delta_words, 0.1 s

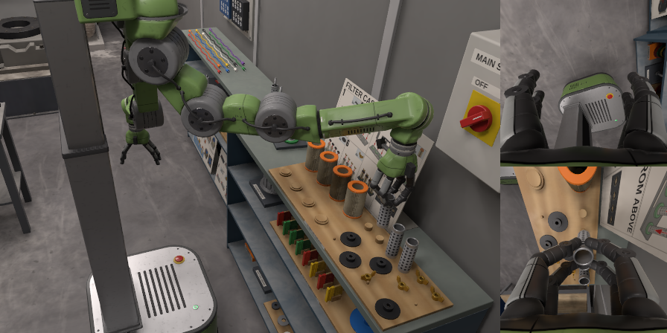R 381 705 893, 0 100 0, 93 -1 36, 3, tips 19 -10 145, 18 9 145, -18 9 145, -18 -9 145. L -430 1046 1550, 0 100 0, 100 0 0, 126, tips 18 74 147, 18 -74 147, -18 -74 147, -18 74 147. Base. Camera 1622, 2 57 82, 100 -3 0

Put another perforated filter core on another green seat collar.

R left 14 up 40 away 35 tipaway 0 close 3t499508496i500487494m500487494r500513494 L right 0 tipaway 0 B500500500
